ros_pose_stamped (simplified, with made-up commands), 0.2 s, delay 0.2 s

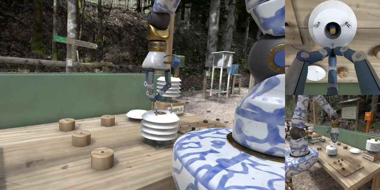R 423 6 152, 0 0 -100, 50 87 0, 7, tips 0 -11 146, 10 6 147, -10 6 147. Camera -109 438 266, 80 -57 -16, -58 -82 4
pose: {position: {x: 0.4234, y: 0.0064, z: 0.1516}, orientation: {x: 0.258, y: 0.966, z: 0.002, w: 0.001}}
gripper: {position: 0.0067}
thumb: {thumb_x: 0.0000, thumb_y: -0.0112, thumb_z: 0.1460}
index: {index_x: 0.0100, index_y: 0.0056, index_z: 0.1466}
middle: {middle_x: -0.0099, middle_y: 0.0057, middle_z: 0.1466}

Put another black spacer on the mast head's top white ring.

pose: {position: {x: 0.4237, y: 0.0062, z: 0.1501}, orientation: {x: 0.258, y: 0.966, z: 0.002, w: 0.001}}
gripper: {position: 0.0000}
thumb: {thumb_x: 0.0000, thumb_y: 0.0004, thumb_z: 0.1398}
index: {index_x: -0.0079, index_y: -0.0028, index_z: 0.1356}
middle: {middle_x: 0.0079, middle_y: -0.0027, middle_z: 0.1356}
